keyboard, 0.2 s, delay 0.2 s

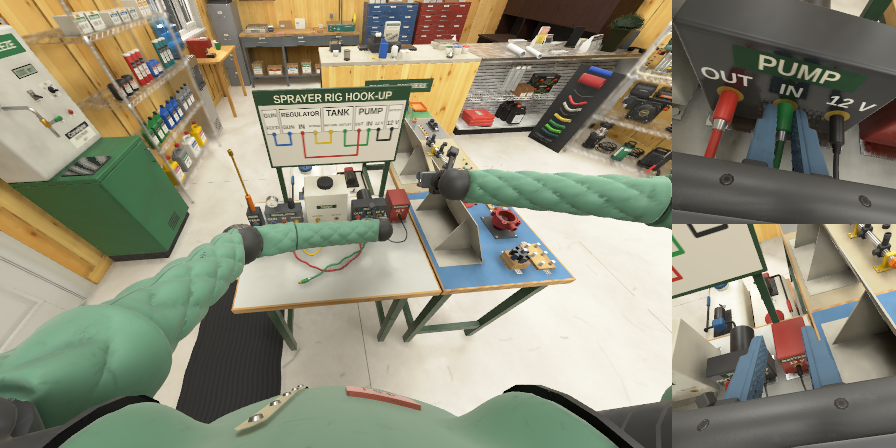R 315 485 656, -2 50 86, 100 0 3, 34. L 156 780 725, -8 57 82, 100 0 9, 15. Base. Head -1 48. Camera 835, 0 75 66, 100 0 0

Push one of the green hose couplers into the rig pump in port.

L> s1 z19
